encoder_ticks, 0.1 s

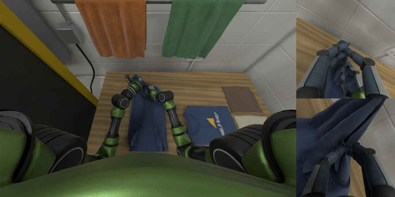R joints -19 -6 114 27 -76 8, 555 17 882, 83 48 -28, 46 -32 83, 0, tips 0 -8 147, 12 7 147, -12 7 148. L joints -16 -14 134 32 -40 97, 548 83 1009, 91 0 -41, 17 -91 38, 0, tips 0 5 145, 12 -4 146, -12 -6 145. Torso joints 563. Base. Head 0 62. Camera 97 0 1550, 47 0 -88, 0 -100 0
1837,1985,3349,2351,1183,2133,0,0,-8,147,12,7,147,-12,7,148,1865,1892,3578,2415,1597,3147,0,0,5,145,12,-4,146,-12,-6,145,563,0,0,2048,2049,2752

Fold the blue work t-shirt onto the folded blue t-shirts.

1841,1984,3359,2352,1173,2133,0,0,13,136,12,-9,140,-12,-10,139,1865,1892,3578,2415,1597,3147,0,0,-27,123,12,21,131,-12,17,132,563,0,0,2048,2049,2752
